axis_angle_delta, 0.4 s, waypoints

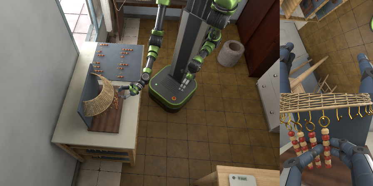R 761 -30 132, 84 -53 -10, -53 -85 1, 11, tips 0 -14 145, 12 14 147, -12 14 146. L 300 253 22, 52 7 -85, -84 -11 -53, 126, tips 0 75 145, 12 -74 147, -12 -74 146. Base. Camera 1151 572 1340, -36 -35 -86, -70 71 0

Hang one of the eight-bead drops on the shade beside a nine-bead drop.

right position: 0.1 -0.1 -0.4; rotation: 0.04 0.28 0.96 0.1; gripper: 0.8; thumb: 0.0 0.2 -0.1; index: 0.0 -0.1 -0.1; middle: 0.0 -0.1 -0.1
left position: -0.1 0.0 -0.1; rotation: 1.00 -0.10 0.01 0.1; middle: 0.0 0.0 0.0
base: 0.1 0.0 0.0
